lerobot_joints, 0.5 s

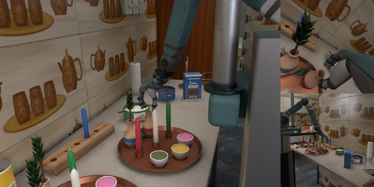R joints -64 43 118 -18 0, 279 473 141, 0 0 -100, 44 90 0, 42, tips 15 18 125, 24 75 126, 6 75 125. Torso joints 872. Base. Camera -639 168 529, 89 33 -32, 33 -94 -5
{"j1.pos": -63.5, "j2.pos": 43.4, "j3.pos": 118.1, "j4.pos": -18.4, "j5.pos": -0.1, "grip.pos": 44, "thumb_x.pos": 15.2, "thumb_y.pos": 17.9, "thumb_z.pos": 124.8, "index_x.pos": 23.5, "index_y.pos": 75.5, "index_z.pos": 126.0, "middle_x.pos": 6.1, "middle_y.pos": 75.1, "middle_z.pos": 125.4, "t1.pos": 871.9, "forward.pos": 0.0, "left.pos": 0.0, "turn_left.pos": 0.0}

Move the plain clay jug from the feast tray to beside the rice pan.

{"j1.pos": -63.5, "j2.pos": 48.1, "j3.pos": 116.4, "j4.pos": -21.5, "j5.pos": -0.2, "grip.pos": 30, "thumb_x.pos": 15.2, "thumb_y.pos": 25.2, "thumb_z.pos": 124.8, "index_x.pos": 23.6, "index_y.pos": 64.6, "index_z.pos": 126.1, "middle_x.pos": 6.0, "middle_y.pos": 68.0, "middle_z.pos": 125.4, "t1.pos": 871.9, "forward.pos": 0.0, "left.pos": 0.0, "turn_left.pos": 0.0}
